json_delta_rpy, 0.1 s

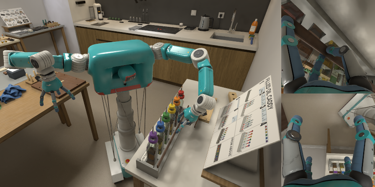R 332 -392 1140, 0 0 -100, 0 100 0, 126, tips 0 -73 123, 72 0 123, 0 72 123, -72 0 123. L 491 234 935, -36 -31 -88, 65 59 -47, 3, tips 0 4 120, 86 0 117, 0 -13 126, -86 0 116. Base. Camera 1085 -206 1627, -78 25 -57, 32 95 -2

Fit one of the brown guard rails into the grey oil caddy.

{"left": {"position": {"x": -1.5, "y": -1.4, "z": -0.9}, "grip": 0.00}}
